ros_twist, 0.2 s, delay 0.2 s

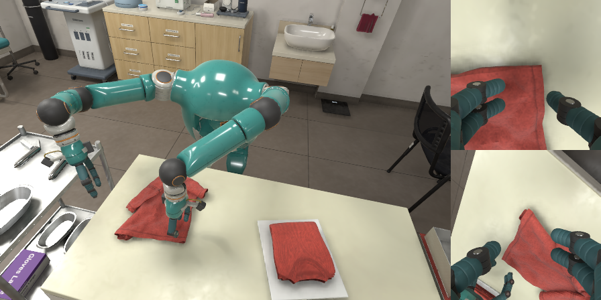R 623 -238 938, 22 36 -91, -72 -57 -40, 53, tips 0 -35 146, 12 34 147, -12 34 147. L 608 14 826, -2 0 -100, 100 0 -2, 43, tips 0 31 145, 12 -30 147, -12 -30 146. Base. Camera 1054 224 1545, -75 -14 -64, -22 97 5

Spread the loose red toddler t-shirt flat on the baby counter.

right_twist: {linear: {x: -0.034, y: -0.035, z: 0.047}, angular: {x: 0.47, y: 0.24, z: -0.39}}
right_gripper: {position: 0.053}
right_thumb: {thumb_x: 0.000, thumb_y: 0.000, thumb_z: 0.000}
right_index: {index_x: 0.000, index_y: 0.000, index_z: 0.000}
right_middle: {middle_x: 0.000, middle_y: 0.000, middle_z: 0.000}
left_twist: {linear: {x: 0.000, y: -0.004, z: -0.057}, angular: {x: 0.00, y: 0.00, z: 0.27}}
left_gripper: {position: 0.043}
left_thumb: {thumb_x: 0.000, thumb_y: 0.000, thumb_z: 0.000}
left_index: {index_x: 0.000, index_y: 0.000, index_z: 0.000}
left_middle: {middle_x: 0.000, middle_y: 0.000, middle_z: 0.000}
cmd_vel: {linear: {x: 0.000, y: 0.000}, angular: {z: 0.00}}
